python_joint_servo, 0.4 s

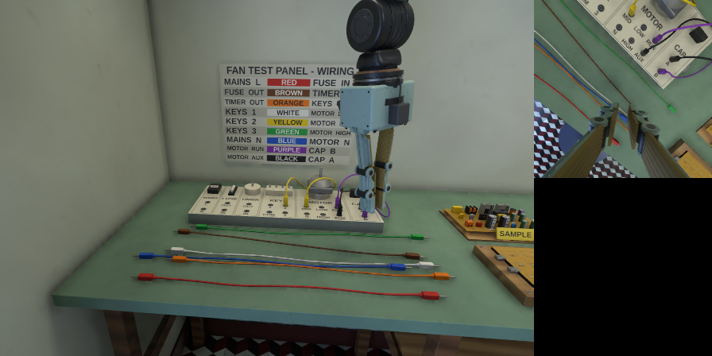R joints 73 41 125 -18 17 -2, 177 -582 146, -10 2 -99, -81 -59 7, 20. Torso joints 241. Base. Camera 361 2 416, 8 -93 -36, -100 -8 1
arm.servo_j([1.273, 0.717, 2.186, -0.306, 0.298, -0.036])
arm.gripper.move(0.020)
torso.move(0.241)
base.move(0.000, 0.000, 0.000)

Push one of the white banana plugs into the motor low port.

arm.servo_j([1.206, 0.788, 2.110, -0.494, 0.520, -0.016])
